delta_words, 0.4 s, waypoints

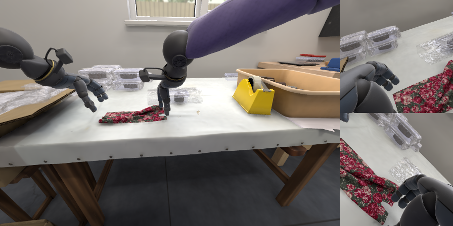R -16 181 386, 1 100 0, -22 0 98, 45, tips 16 10 106, 26 71 107, 7 71 107. L -231 155 371, 42 91 6, 13 0 -99, 68, tips 17 1 105, 26 -82 106, 7 -82 106. Head -6 27. Camera 989, 0 47 89, 100 0 0

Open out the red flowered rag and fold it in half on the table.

R left 12 down 21 near 9 tipnear 2 cw 6 tipleft 1 open 1t500500500i500500500m500500500 L right 0 close 1t500499500i500500500m500500500
